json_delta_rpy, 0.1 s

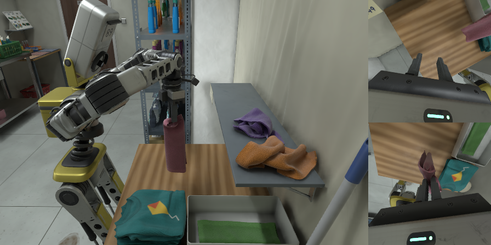R 397 -114 1169, 0 0 -100, 47 -88 0, 8. L 402 165 1131, 34 -27 -90, -65 -76 -1, 38. Base. Camera 462 -931 1559, -3 89 -45, 100 3 -1

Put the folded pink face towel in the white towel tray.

{"right": {"position": {"x": 1.8, "y": -5.9, "z": 5.7}, "rotation": {"roll": -0.2, "pitch": -0.1, "yaw": 1.9}, "grip": 0.05}, "left": {"position": {"x": 3.0, "y": -3.7, "z": 9.1}, "rotation": {"roll": -0.6, "pitch": -0.8, "yaw": 1.4}, "grip": 0.36}}
